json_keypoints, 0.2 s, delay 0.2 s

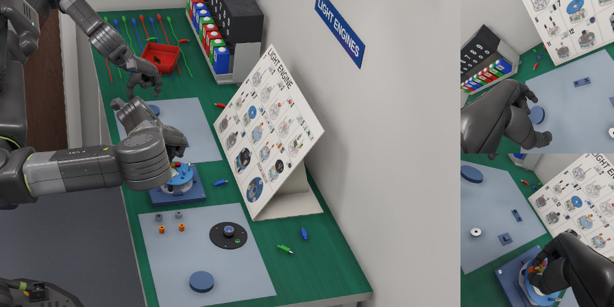R 462 8 63, 2 -1 -100, 87 49 1, 5, tips 15 32 124, 16 58 126, 7 45 63, -10 43 56, -22 41 51. L 443 246 112, 0 0 -100, -94 -34 0, 40, tips 15 -9 124, 15 -84 125, 7 -44 75, -9 -40 66, -21 -39 59. Base. Camera 163 -1469 1246, 24 76 -60, 97 -25 8
{"right": {"points": [460.4, 9.3, 183.2, 451.4, 1.6, 63.2, 473.2, 13.9, 63.3], "thumb": [15.2, 31.7, 124.1], "index": [16.2, 58.4, 125.6], "middle": [6.9, 45.2, 63.0], "ring": [-10.0, 42.8, 55.7], "little": [-21.8, 41.4, 51.1]}, "left": {"points": [443.7, 246.1, 231.5, 415.4, 235.6, 111.6, 471.5, 256.2, 111.5], "thumb": [15.2, -9.2, 124.5], "index": [14.9, -84.3, 125.5], "middle": [6.6, -43.5, 74.7], "ring": [-9.5, -39.9, 66.1], "little": [-21.0, -39.0, 59.4]}, "base": [0.0, 0.0, 0.000]}

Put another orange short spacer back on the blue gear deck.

{"right": {"points": [460.4, 9.2, 183.2, 449.1, 0.3, 63.1, 475.5, 15.2, 63.3], "thumb": [15.2, 29.4, 124.2], "index": [15.2, 64.8, 125.5], "middle": [6.4, 43.9, 68.3], "ring": [-10.0, 41.0, 61.7], "little": [-21.3, 39.9, 55.9]}, "left": {"points": [443.7, 246.2, 231.5, 415.7, 235.9, 111.6, 471.2, 256.3, 111.4], "thumb": [15.2, -9.3, 124.5], "index": [15.2, -84.6, 125.4], "middle": [6.5, -44.0, 74.5], "ring": [-9.6, -39.9, 66.5], "little": [-20.6, -39.1, 59.4]}, "base": [0.0, -0.1, 0.000]}
